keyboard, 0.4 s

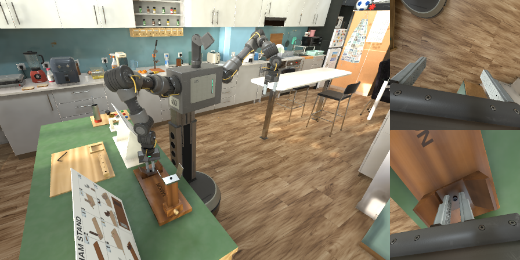R -239 730 876, 0 100 0, -95 0 -32, 17. L 548 448 1423, 0 100 0, 78 0 62, 110. Base. Camera 1638, 0 48 88, 100 -1 0

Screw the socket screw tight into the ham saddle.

R> q52
